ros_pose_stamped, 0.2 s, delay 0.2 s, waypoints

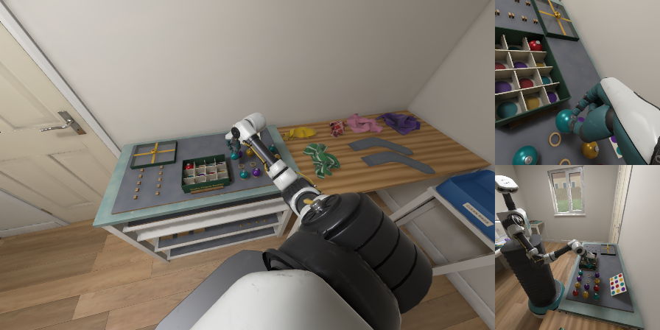R 533 -403 143, 1 0 -100, 98 18 1, 0, tips 15 36 124, 16 58 125, 7 44 65, -10 41 57, -21 41 52. Base. Head -42 49. Camera 49 -59 717, 49 -44 -75, -67 -74 0
pose: {position: {x: 0.5327, y: -0.4033, z: 0.1429}, orientation: {x: 0.640, y: 0.768, z: 0.003, w: 0.002}}
gripper: {position: 0.0000}
thumb: {thumb_x: 0.0153, thumb_y: 0.0360, thumb_z: 0.1238}
index: {index_x: 0.0159, index_y: 0.0575, index_z: 0.1252}
middle: {middle_x: 0.0066, middle_y: 0.0444, middle_z: 0.0650}
ring: {ring_x: -0.0096, ring_y: 0.0408, ring_z: 0.0571}
little: {little_x: -0.0214, little_y: 0.0407, little_z: 0.0521}
base: {forward: 0.0000, left: 0.0000, turn_left: 0.000}
head: {pan: -0.732, tilt: 0.851}

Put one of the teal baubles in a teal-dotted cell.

pose: {position: {x: 0.5800, y: -0.3001, z: 0.1412}, orientation: {x: 0.640, y: 0.768, z: 0.002, w: 0.001}}
thumb: {thumb_x: 0.0163, thumb_y: 0.0471, thumb_z: 0.1199}
index: {index_x: 0.0187, index_y: 0.0447, index_z: 0.1203}
middle: {middle_x: 0.0066, middle_y: 0.0453, middle_z: 0.0629}
ring: {ring_x: -0.0097, ring_y: 0.0405, ring_z: 0.0574}
little: {little_x: -0.0209, little_y: 0.0403, little_z: 0.0526}
base: {forward: 0.0007, left: 0.0001, turn_left: 0.000}
head: {pan: -0.730, tilt: 0.848}
